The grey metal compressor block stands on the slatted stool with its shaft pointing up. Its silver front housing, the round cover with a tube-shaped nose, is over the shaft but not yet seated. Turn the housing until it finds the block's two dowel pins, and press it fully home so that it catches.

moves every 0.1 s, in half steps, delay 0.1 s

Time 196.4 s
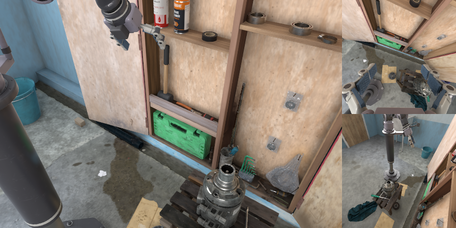C539 R484574417535581548592482464106

hold
R514504494499502499500
R537512486496504496500
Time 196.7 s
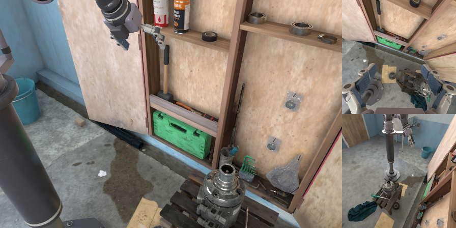C539 R485575417535581547591481464106

R562520471490506493500
R580528459489506492500
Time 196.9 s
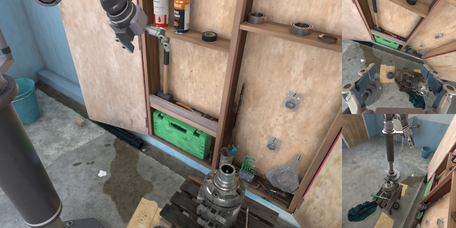C539 R494578413539582542590476462106

R589536450486508492500
R587540446486510492500
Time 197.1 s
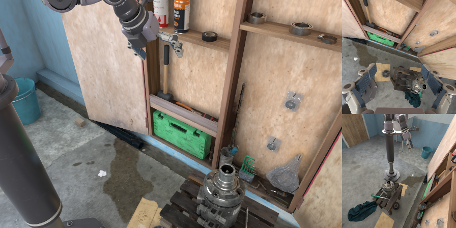C539 R501581409542582539588473461106

R583542442486510492500
R577544439483508492500
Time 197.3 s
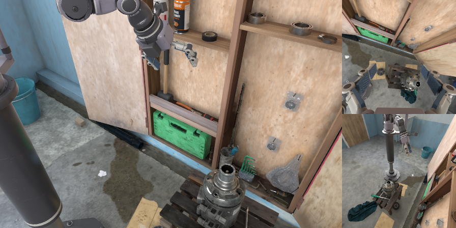C539 R510585402546582533586468460106

R573546435483508492500
R570548432484508493500
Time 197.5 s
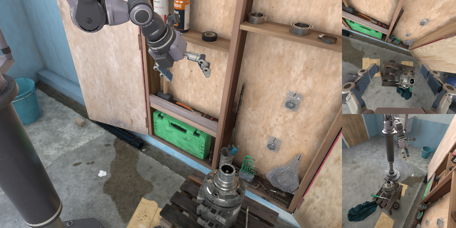C539 R519591395549583526584463460106

R565552429486508494500
R559554426486508494500
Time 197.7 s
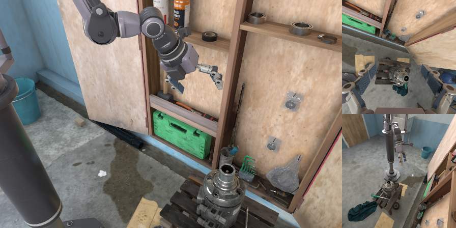C539 R526596387552583521582459459106

R553554423483508494500
R549556422483508494500
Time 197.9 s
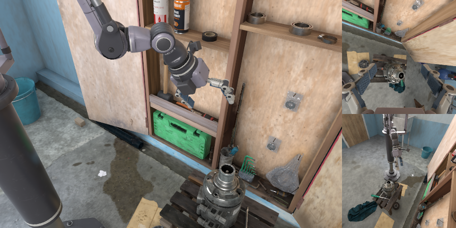C539 R532602379554583514579455460106

R543558419484508496500
R536560418486508497500
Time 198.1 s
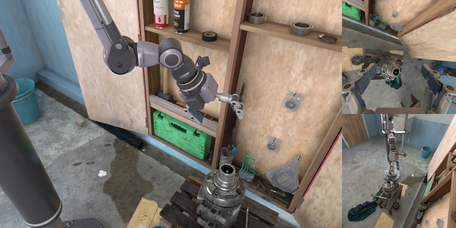C539 R538611368556582506577450460106

R528552429486508497500
R518536450490506499500
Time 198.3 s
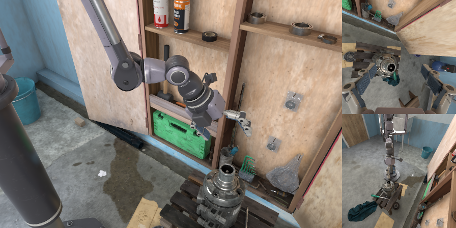C539 R541616361557582501575448460106

R510520473494502500500
R503510486
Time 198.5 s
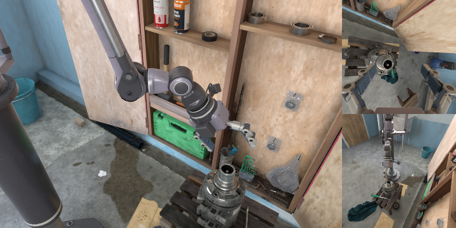C539 R541618358557582500575447461106

hold
R500500500
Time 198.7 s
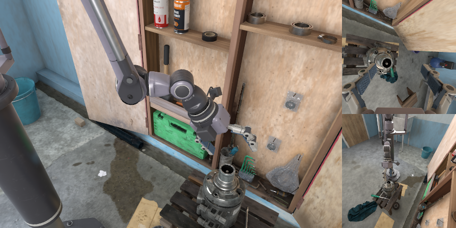C539 R541618358557582500575447461106

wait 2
R500506500499500507494
R500514500499500516489
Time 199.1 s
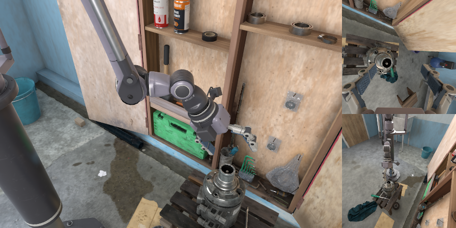C539 R541619358556583499576448461106

R500522500502500524500
R497526500502500530493
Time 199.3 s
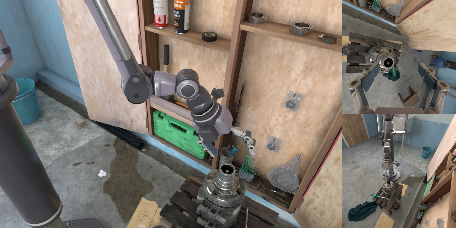C539 R541621358548588499581455461095

R497528500499500533500
R497528500499500533495
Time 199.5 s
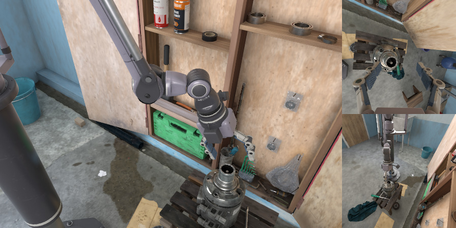C539 R541624358537593499585465461089

R497528500502500533500
R499528499502500533495
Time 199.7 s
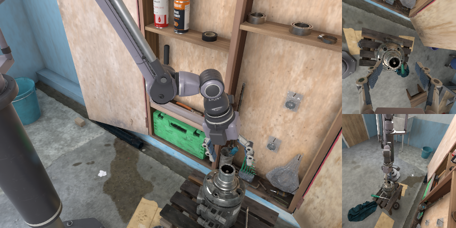C539 R541627358525597500589476461083

R499528499500500531500
R499528499500500531494
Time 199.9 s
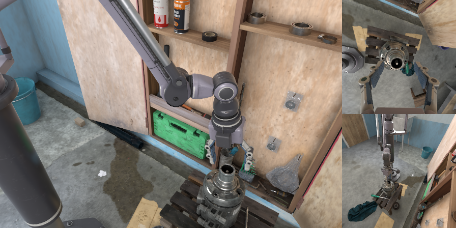C539 R541631358514599500591487461078

R499534501499500524500
R499540501499500516500
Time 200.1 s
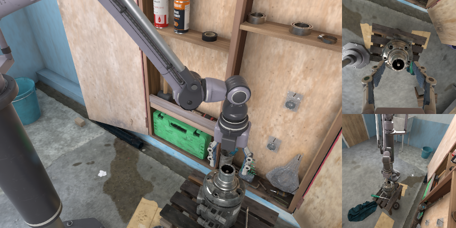C539 R540634358504600499592496461072

R500534500500500508500
R500524497
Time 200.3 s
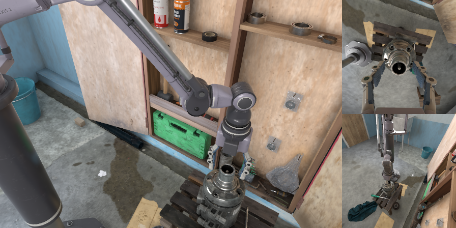C539 R540638358500600499592500461072

R500514500
hold
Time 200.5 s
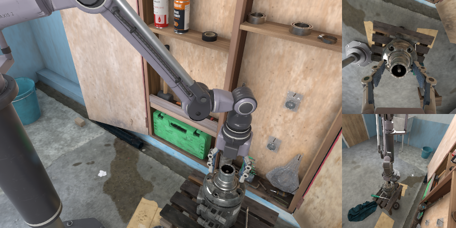C539 R540640358500600499592500461072

hold
hold
R501506501504500499487
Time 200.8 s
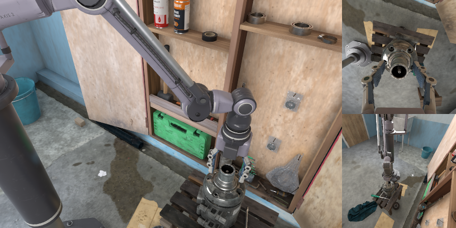C539 R540640358500600500592500461072

R501510501507500496460
R503506500506500497460
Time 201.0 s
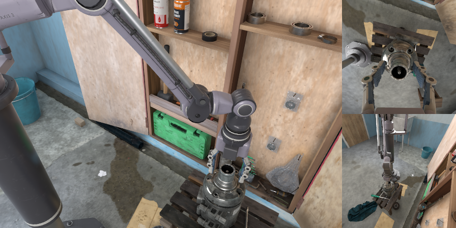C539 R540641358501600502592500461057

R500502500503500500460
R500502500500500500490
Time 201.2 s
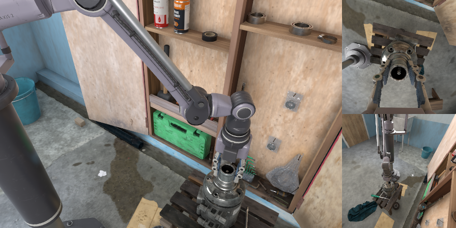C539 R540641358502600503592500461042

R500502500500502500490
R500506500500514500490
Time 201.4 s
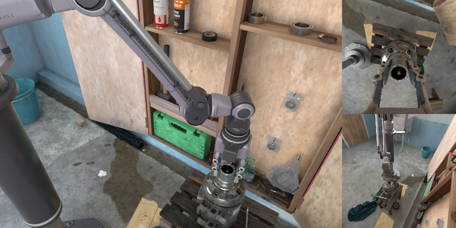C539 R540641358502600503592499461042

R501508499500528500500
R500508497501536501500
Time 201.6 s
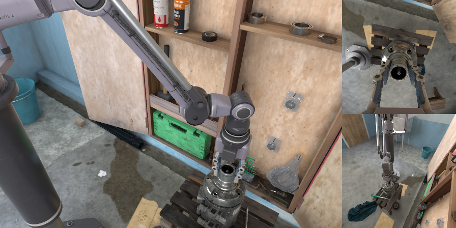C539 R541641358503600502588499452042

R500508497501538501500
R500510494500538503500
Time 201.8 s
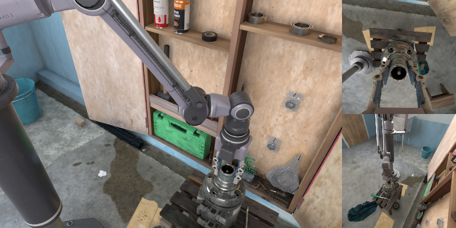C539 R541641358504600503581499441042

R500510494500538503500
R500510494500538503500
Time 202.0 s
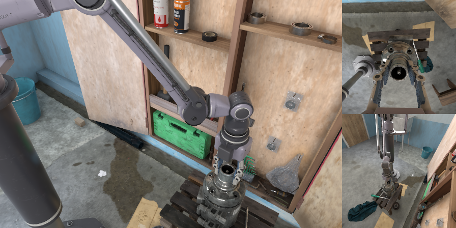C539 R541641357504600502570499428042

R500510494500536503500
R499510496500530503500
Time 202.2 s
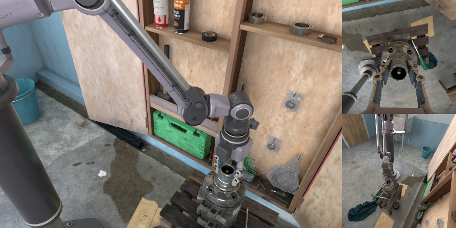C539 R541641357504600502563499422042

R499510496500524503500
R500510497500520503500
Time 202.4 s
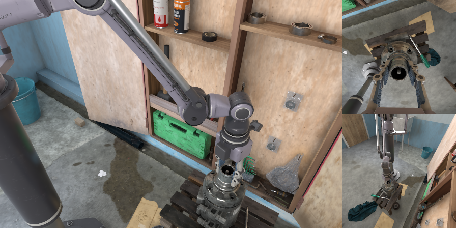C539 R541641357503600502554500416042

R500512497500518503500
R499510496500516500500
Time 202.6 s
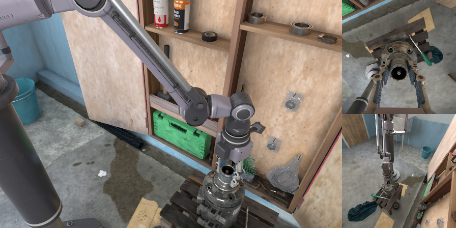C539 R541641357503600502550500414042

R499510496500514500500
R499514499499508499500
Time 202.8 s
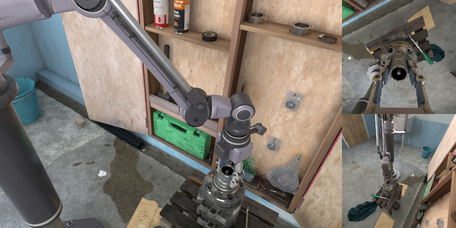C539 R541642357503600502546501411042

R499518499499500499500
R499520499
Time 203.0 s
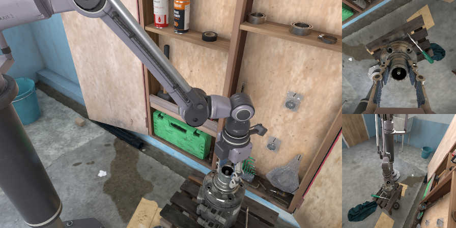C539 R541642357503600502547500412042

R501524499
hold
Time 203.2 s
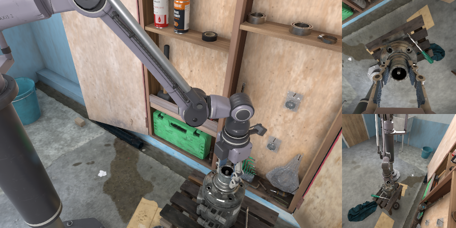C539 R541642357503600502547500412042

R500524500
hold
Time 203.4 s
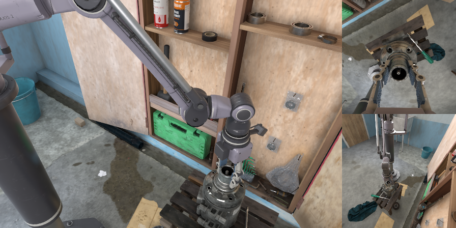C539 R541642357503600502547500412042

hold
R500514500500498500500
R500510500500496500500
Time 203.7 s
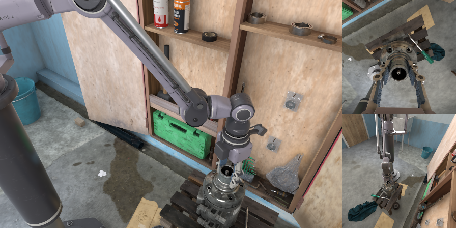C539 R541642357503600502547500412042

R500528500
R500548500
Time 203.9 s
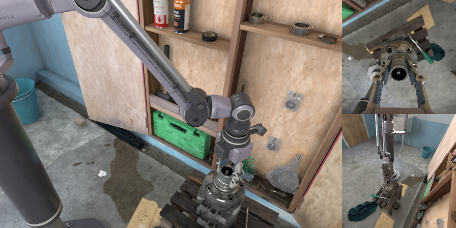C539 R541642357503600502547500412042

R500552500
R500502500500500500500
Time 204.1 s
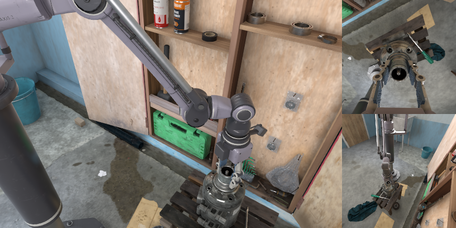C539 R541642357502600501547500412042

hold
hold
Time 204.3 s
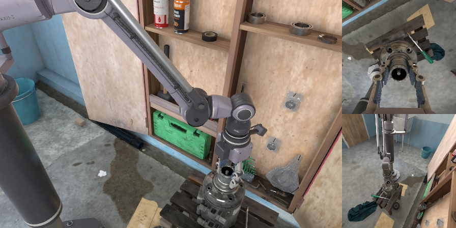C539 R541642357502600501547500412042

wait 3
R500504500501498499500
R500524500
